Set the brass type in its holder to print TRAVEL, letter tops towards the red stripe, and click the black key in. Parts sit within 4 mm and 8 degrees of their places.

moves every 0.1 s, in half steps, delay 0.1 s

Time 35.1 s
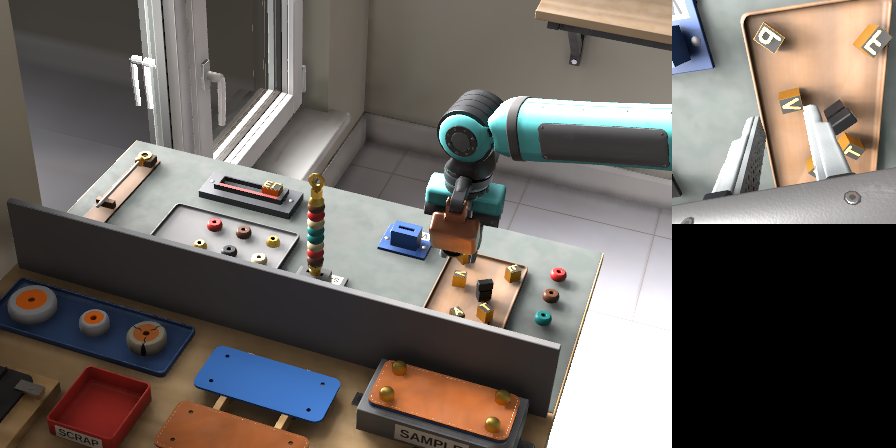C538 R558770583500600500597500476032

hold
hold
hold
R500516500
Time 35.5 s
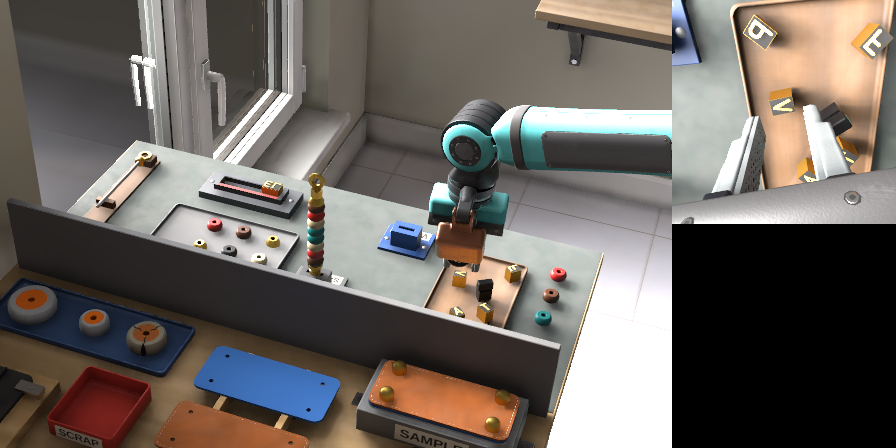C538 R558772582500600500597500477032

R500532500
R500542500
R500536500500498500500
R501522498
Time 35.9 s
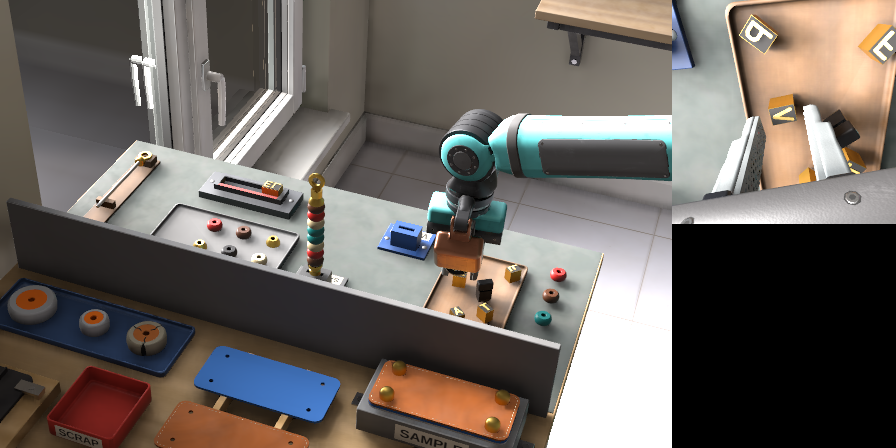C538 R558777582500600500597500477032

hold
hold
hold
hold
R502498500500500500480
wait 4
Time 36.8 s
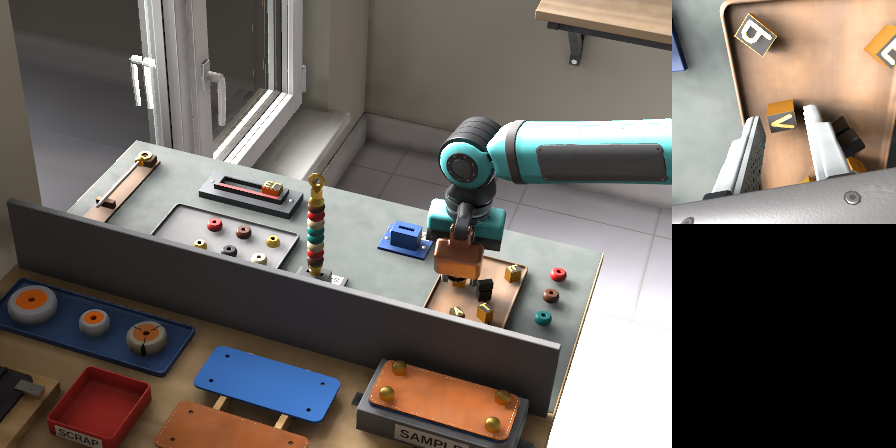C538 R558779582500600500597500478032

hold
hold
hold
R502486500
R502464500500500500492
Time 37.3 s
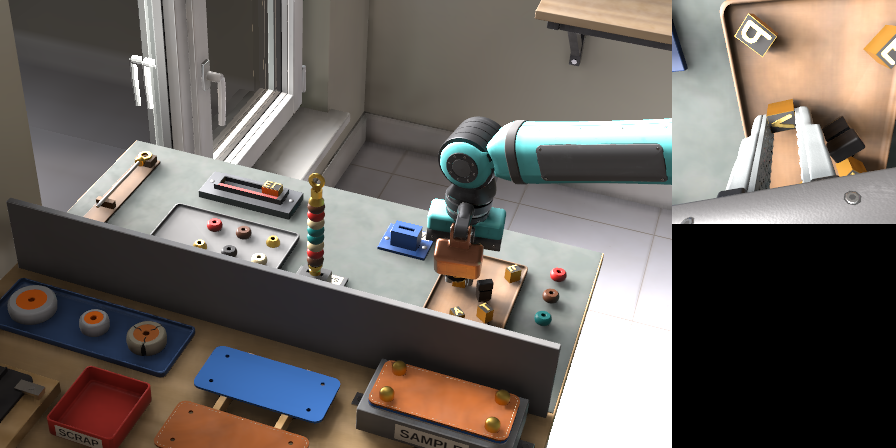C538 R558779582500600500597500478019

R495436507500506500500
R488414517500514500500
R467408543500528500500
R444416570500546500500
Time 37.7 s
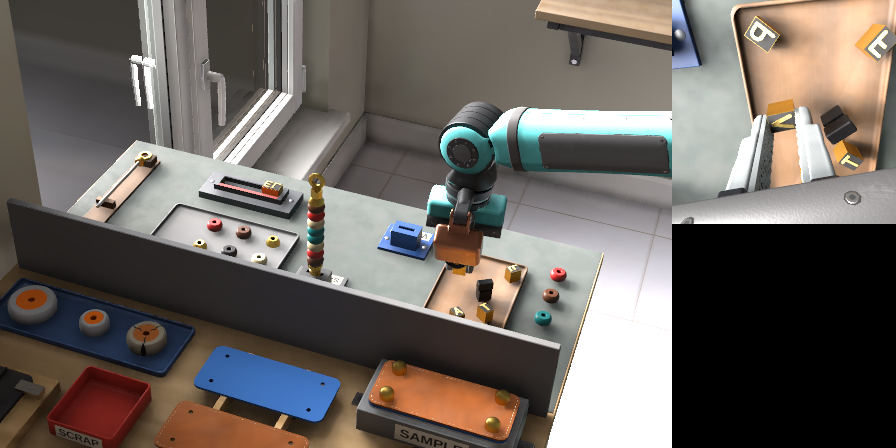C538 R557769584500600499596500473019

R420430597500562500500
R402446615502574499500
R390460623502578499500
R380472623502580499500
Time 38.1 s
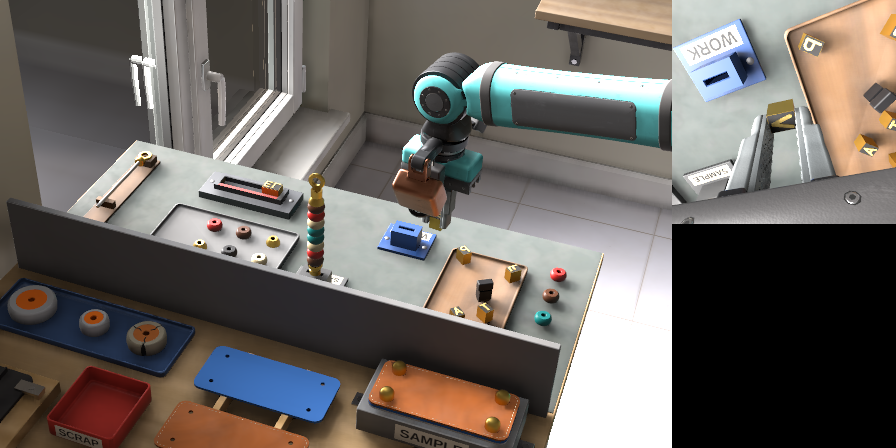C538 R544758599500600499582499443019

R374482618501582502500
R366492609501582501500
R360498600502582501500
R352504591502580501500
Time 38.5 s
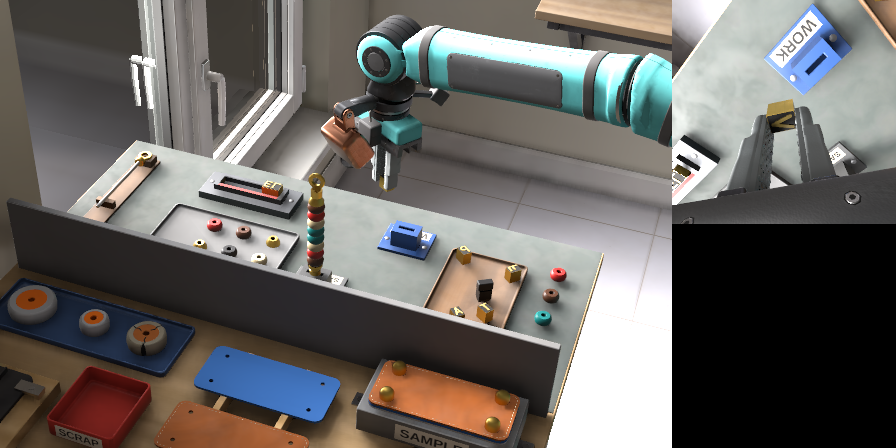C538 R523756618500600499549499413019

R347512581502580501500
R343520572502580501500
R344532560502580500500
R349546553500578500500
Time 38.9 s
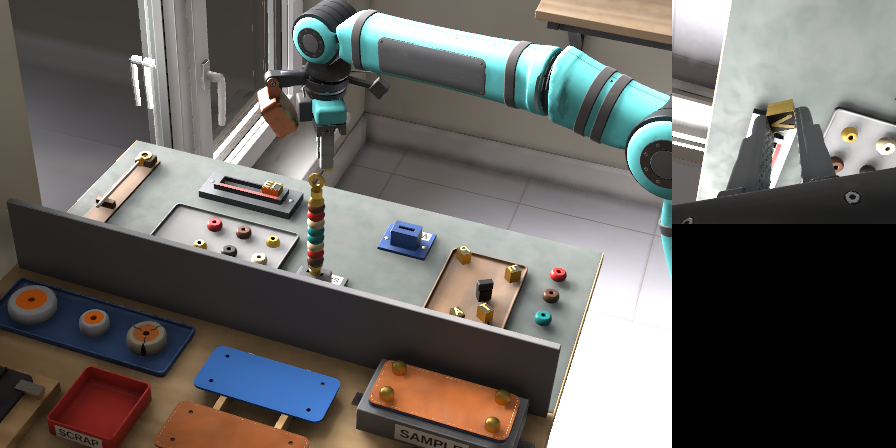C538 R499758631500600500506500400019

R370550542500568502500
R403548529500552502500
R438538517500534502500
R469532507
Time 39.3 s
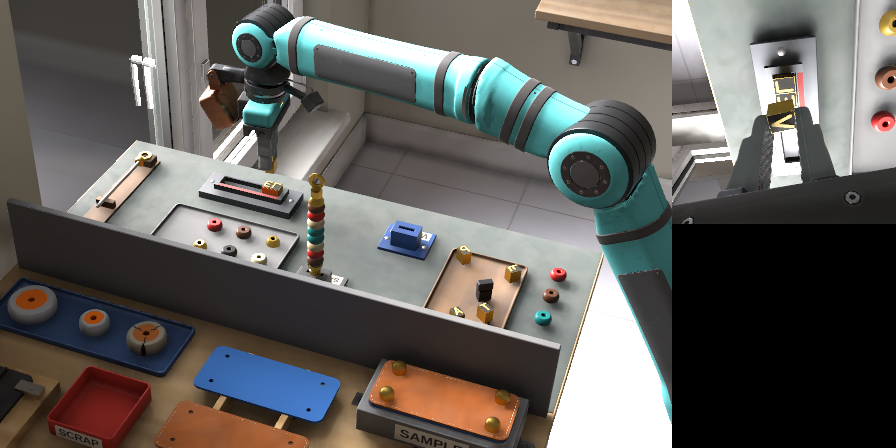C538 R478766638500600499470499405019

R488528502
R497526499
R500518500
R502510499
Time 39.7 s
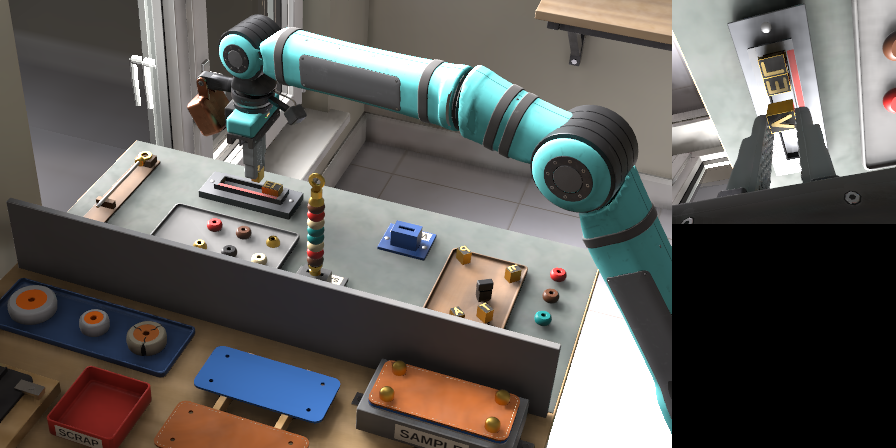C538 R476771639500600499465499406019

hold
hold
hold
hold
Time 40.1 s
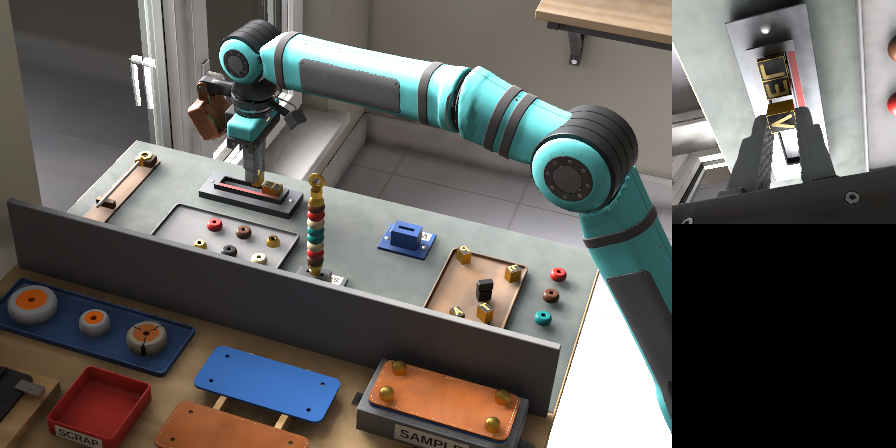C538 R476772639500600499465499406019

R501500497
R503504497
R503508497
R503510497
R504512499
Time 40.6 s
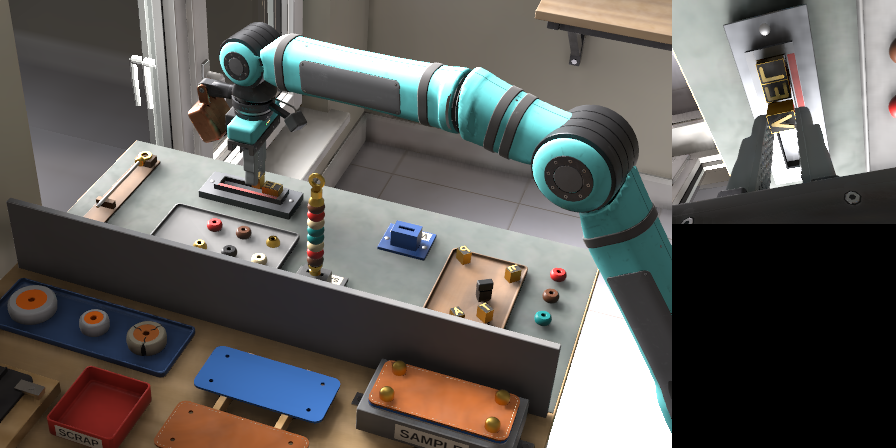C538 R476773638500600499465499406019

R504512499
R504512499
R504510499
R504508499
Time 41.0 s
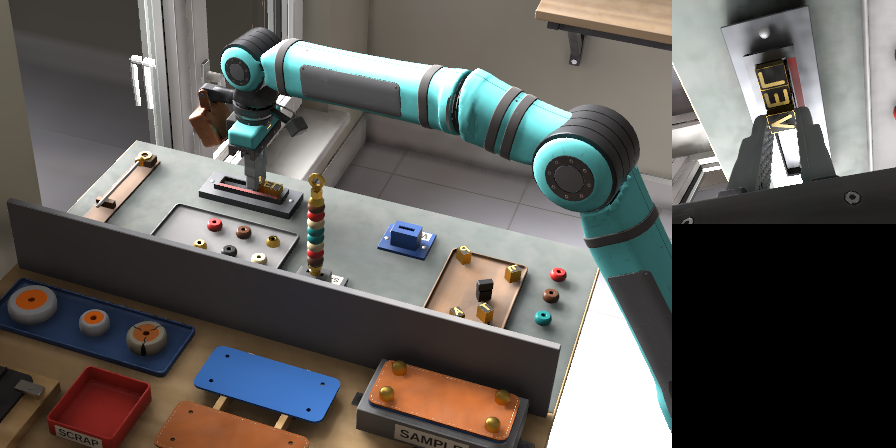C538 R476776638500600499465499406019

R506504498
hold
hold
hold
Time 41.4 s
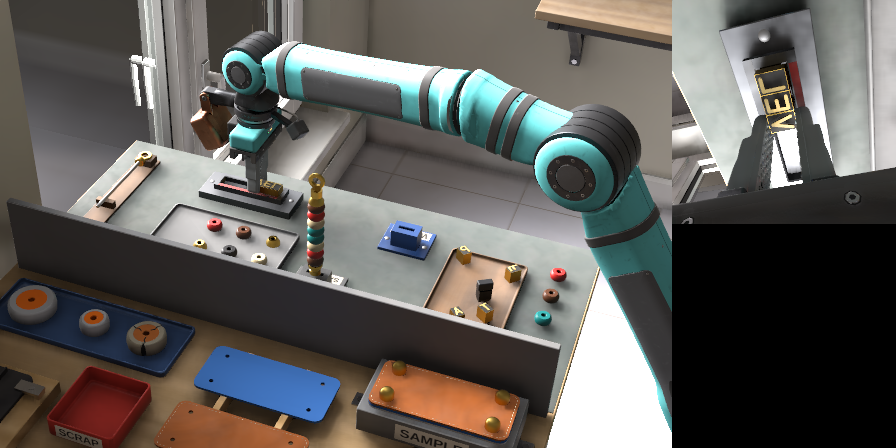C538 R477776638500600499465499406019

R502500499502500499513
hold
hold
R501496497
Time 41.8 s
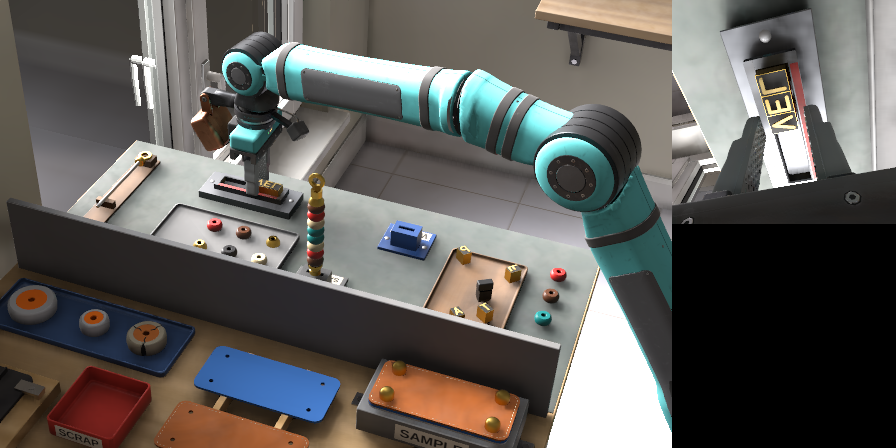C538 R477777638500600500465500406032

hold
R501484497
R503468497500502500500
R514450493500510500500
R530436483500522500500
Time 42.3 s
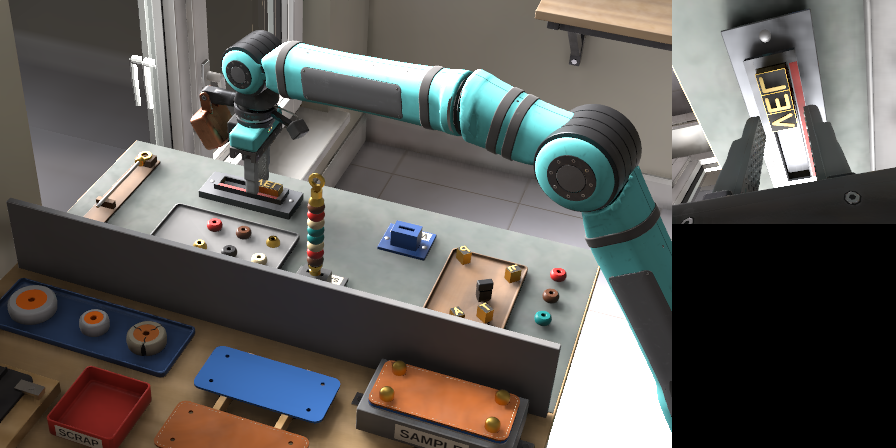C538 R477774638500600500465500406032

R562432465500544500500
R593432448500566500500
R620442432500584500500
R636450423500594500500
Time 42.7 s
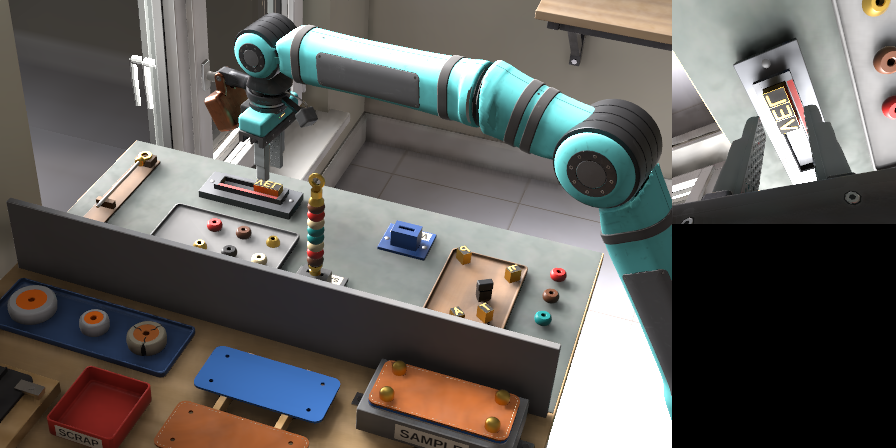C538 R487764633500600500442500418032

R639464414500598500500
R641474407500598500500
R638482400500598500500
R635488395500600500500
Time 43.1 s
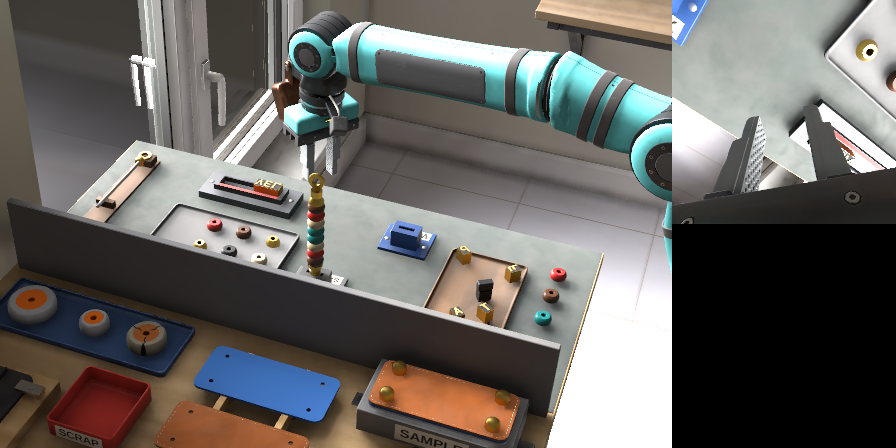C538 R509759619500600500409500460032

R628494387500600500500
R621498381498600500500
R615504373498600498500
R609508370498600498500
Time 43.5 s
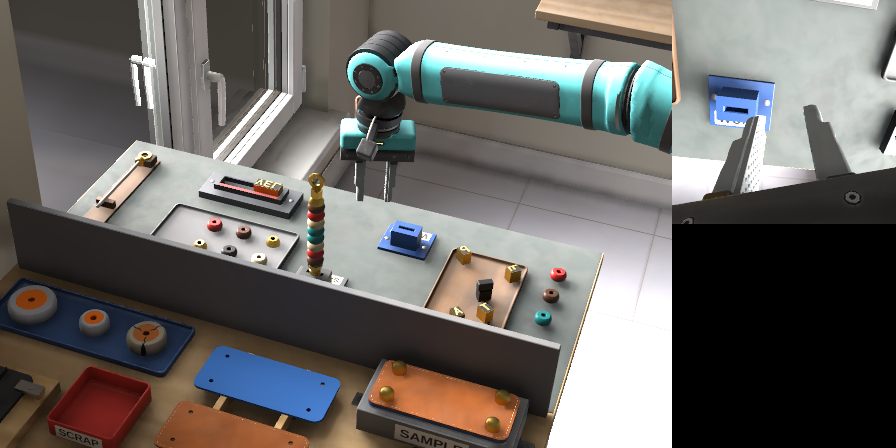C538 R529758601499600500401499514032

R604516365500600498500
R596526362500598500500
R590538363500596500500
R580548372497592500500
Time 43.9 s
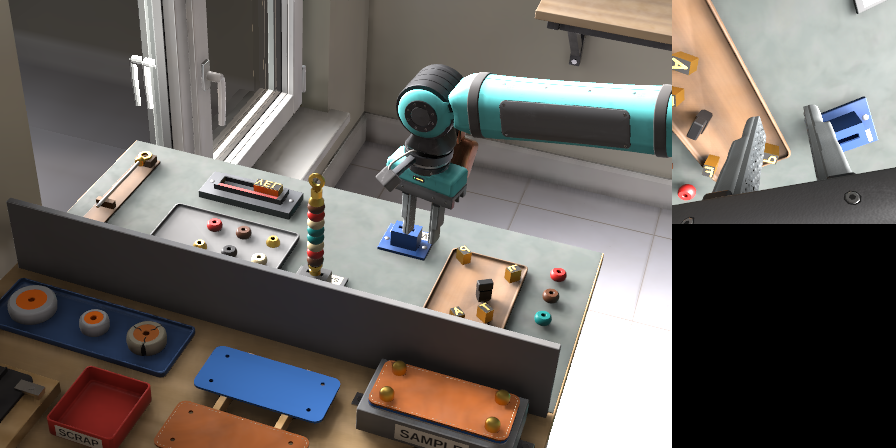C538 R546761580500600501423499564032

R565552397497576500500
R546548424498558499500
R526538455498534499500
R512524477
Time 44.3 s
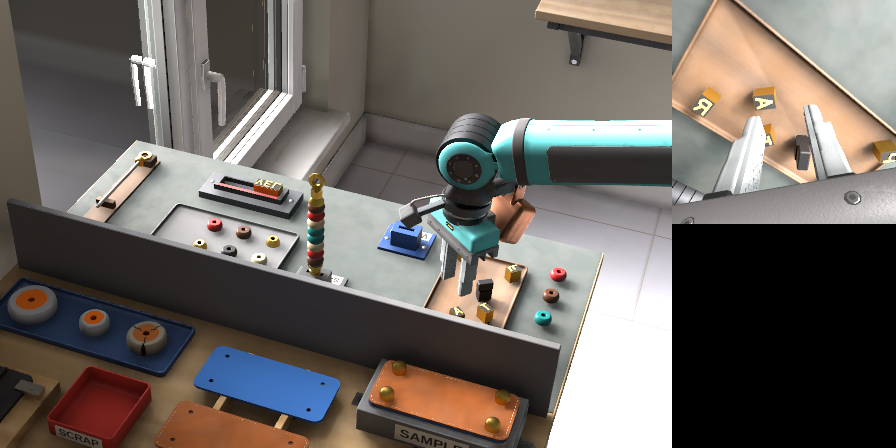C538 R556769564500600500456500590032

R504512491
hold
hold
hold
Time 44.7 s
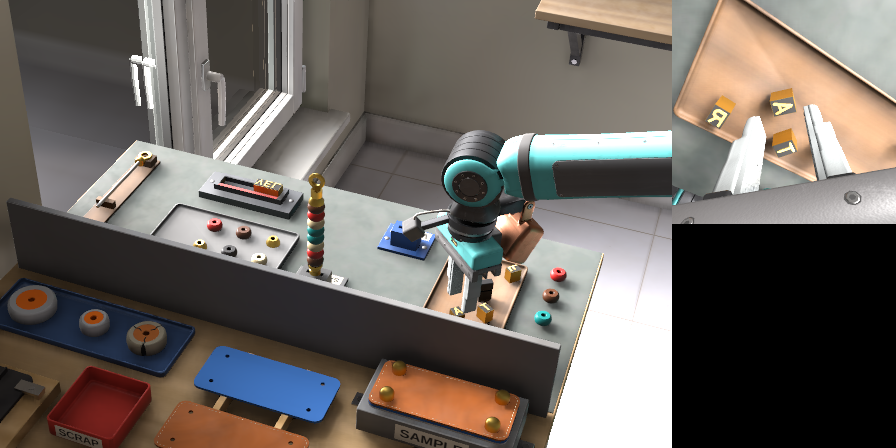C538 R556772562500600500460500591032

R502514501
R503532499
R503540499
R501536498
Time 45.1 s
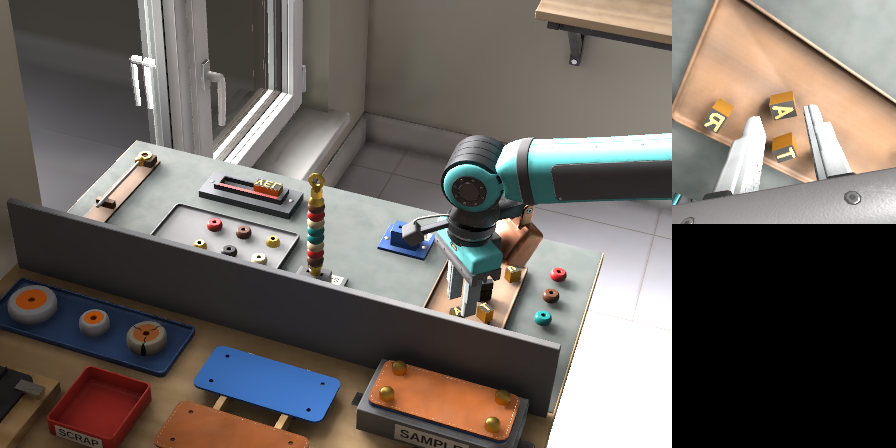C538 R556776562500600500459500591032

hold
R502510501
hold
hold
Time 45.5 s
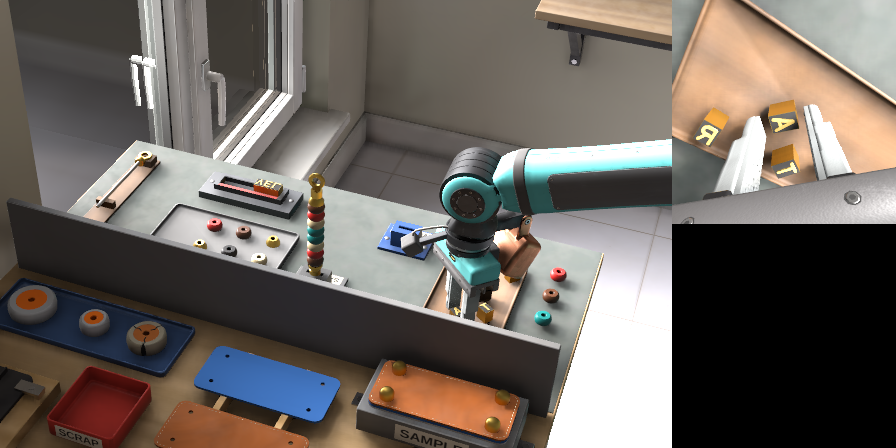C538 R556779562500600500459500591032

hold
R501498498
hold
hold
R501498498
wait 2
R501498498500502500480
hold
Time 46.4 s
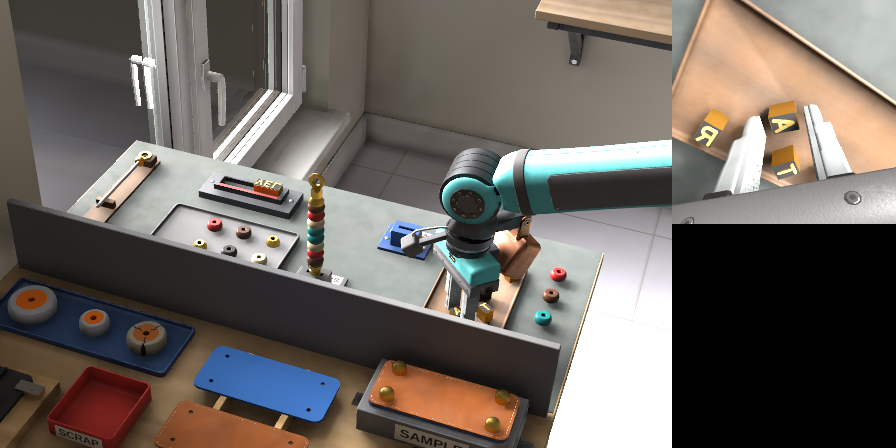C538 R556779562500600500459500591032

hold
R502498501
R502486501
R502462501500500500492
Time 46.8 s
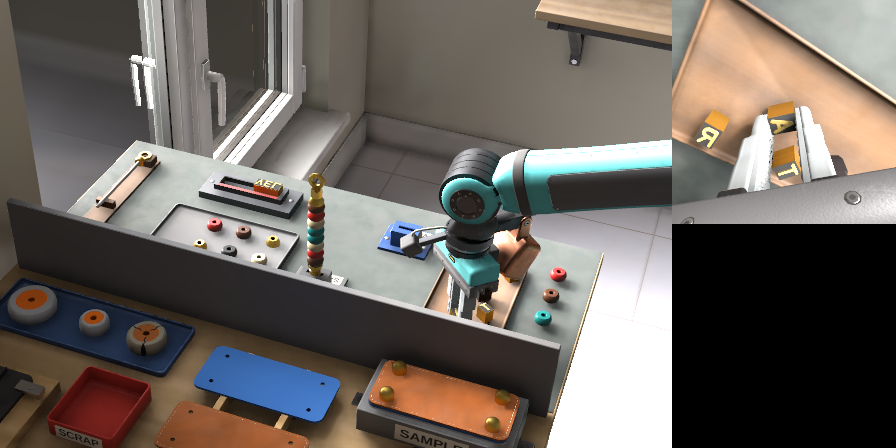C538 R556779562500600500460500592019

R497436507500494500500
R489416519500484500500
R473412547500464500500
R452418579500442500500
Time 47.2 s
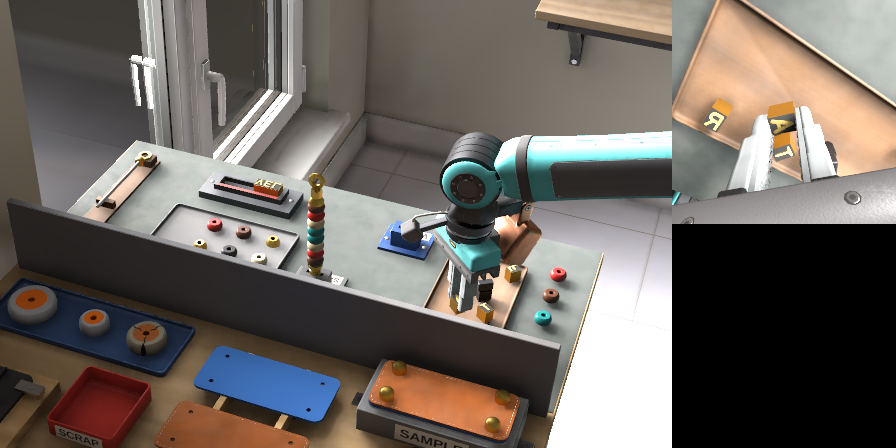C538 R555769563500600500456500590019

R432432607500422500500
R418446628502410501500
R407460636502404501500
R401470637501402501500
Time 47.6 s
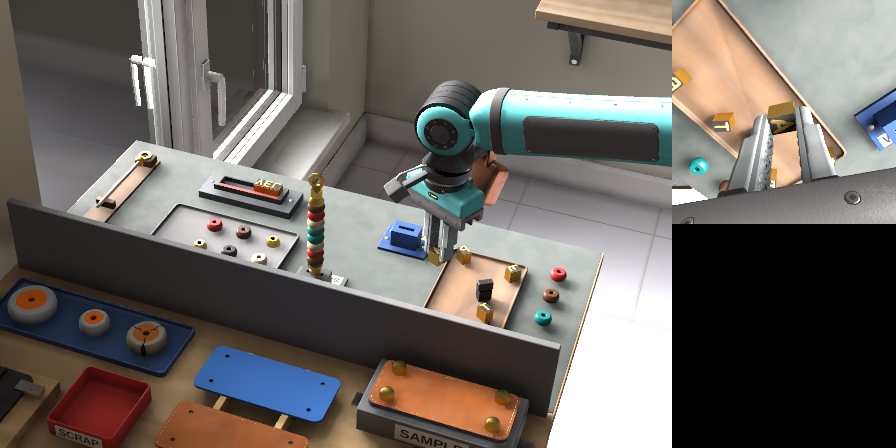C538 R544759580500600499423501564019

R393480636501402502500
R388490634501400502500
R381496628501400502500
R374500621502400502500
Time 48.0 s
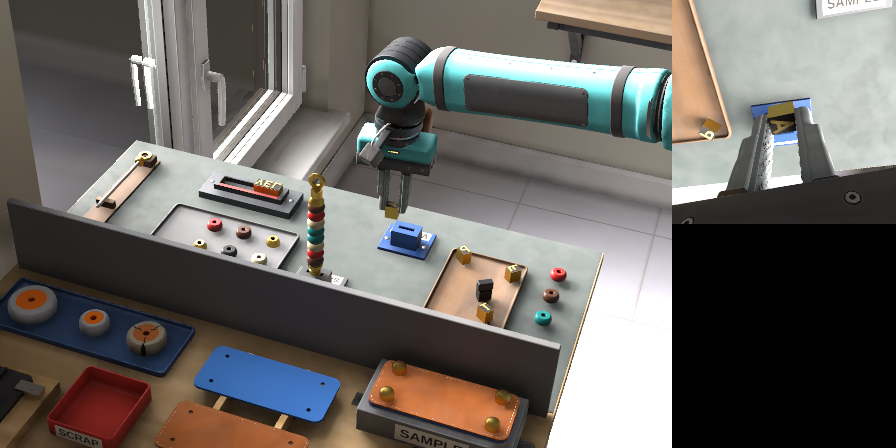C538 R527756602500600499401501514019

R367502613502400502500
R362506607502400502500
R357514598500400502500
R353524593499400502500
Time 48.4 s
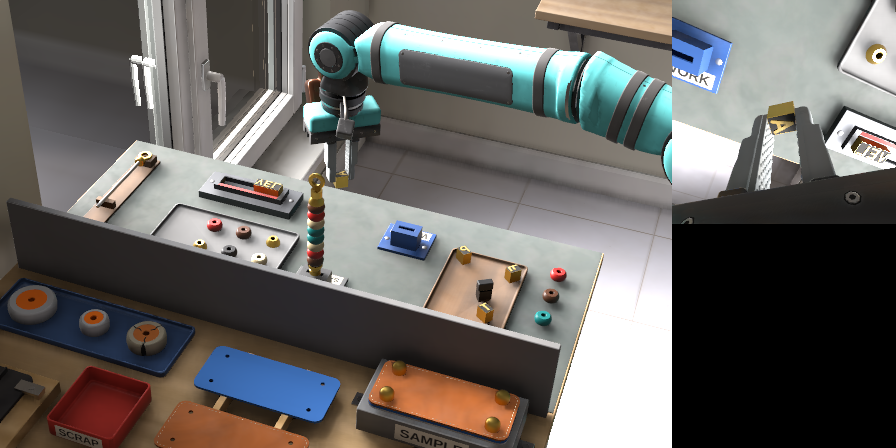C538 R506756620500600500409500459019

R355534586502402501500
R361546579502404501500
R380548565501416501500
R409544547501434502500
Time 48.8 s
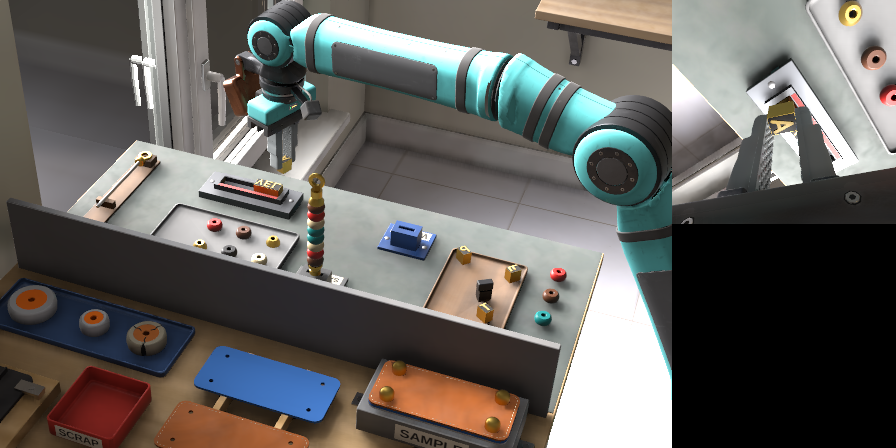C538 R482762634501600500443500418019

R442538528501456502500
R470532512
R489530505
R496526501
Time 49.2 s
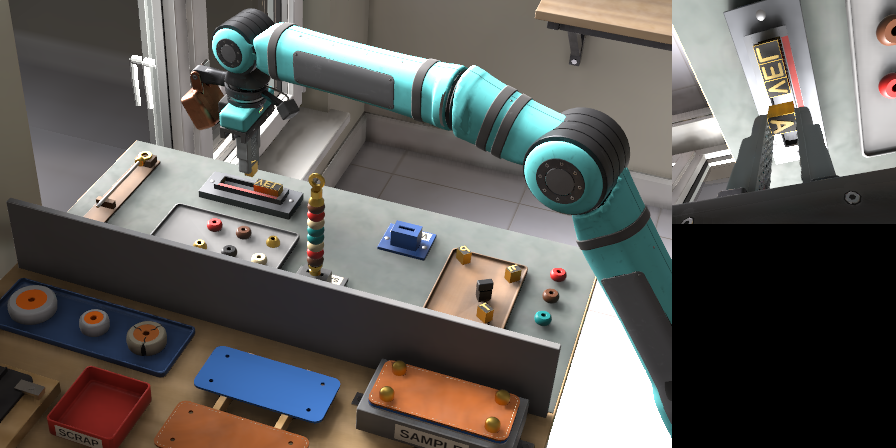C538 R473769640500600500465500407019

R500520500
hold
hold
hold
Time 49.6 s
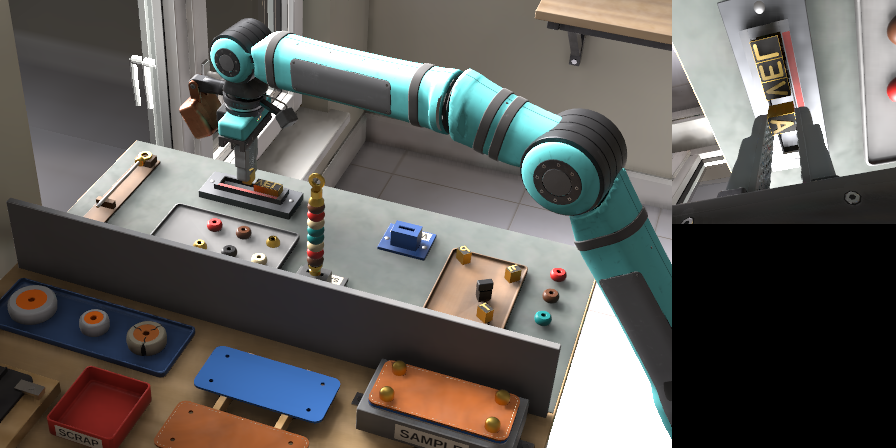C538 R472772640500600500465500406019

hold
R503500497
R503504497
R505508496
R504510499
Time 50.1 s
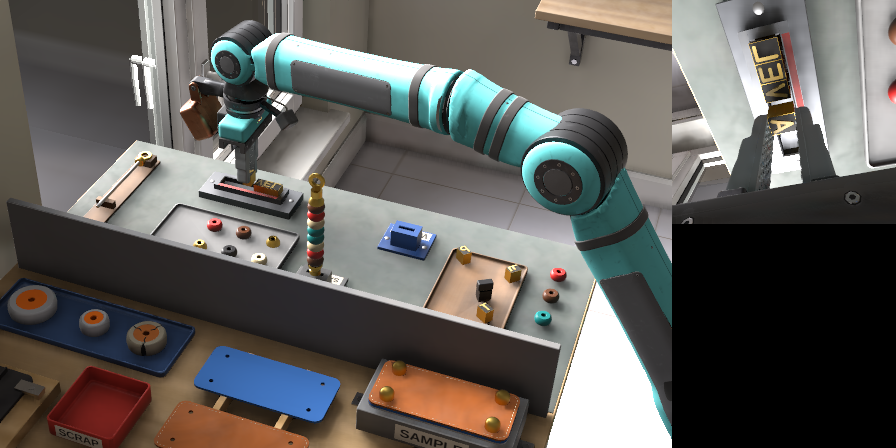C538 R473773640500600500465500406019

R504512499
R504512499
R503512497
R503510497
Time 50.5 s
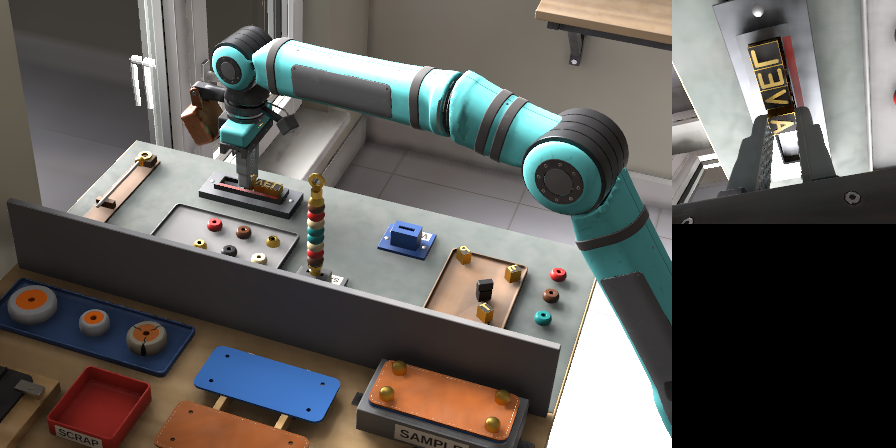C538 R473775639500600500465500406019

R503508497
R506504498
R506502498
hold
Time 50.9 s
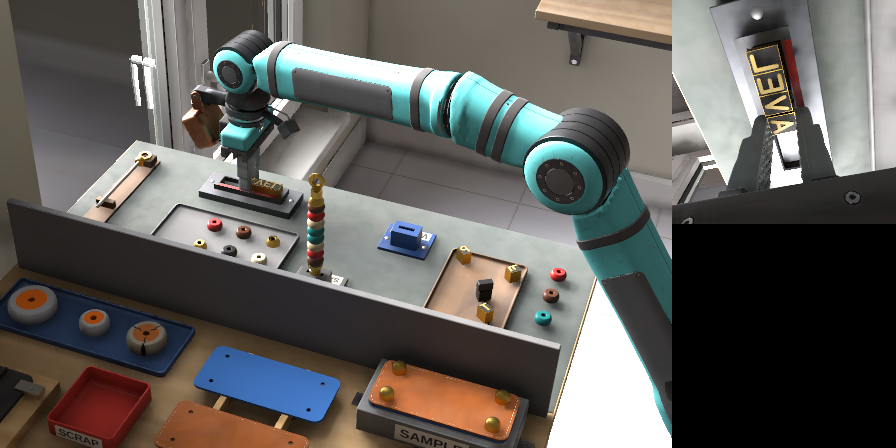C538 R473777639500600500465500406019

hold
hold
R502498499
hold
hold
hold
R502496499
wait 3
R501496497500500500513
hold
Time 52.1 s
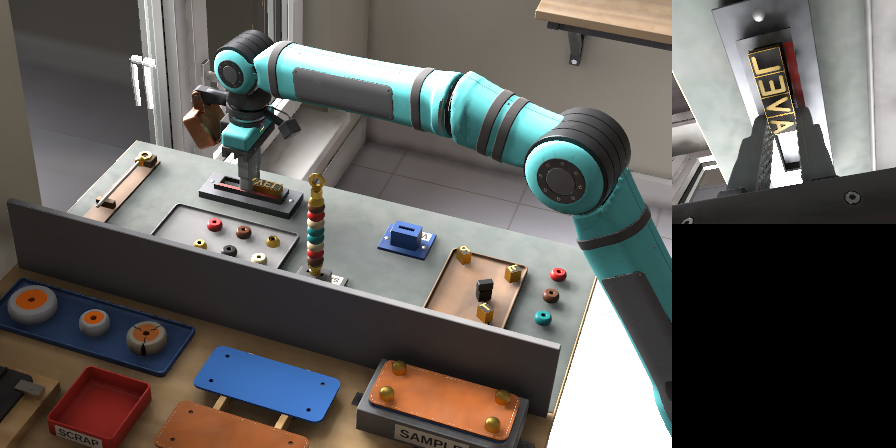C538 R474776639500600500465500406019

hold
hold
hold
R502486499
R503472497
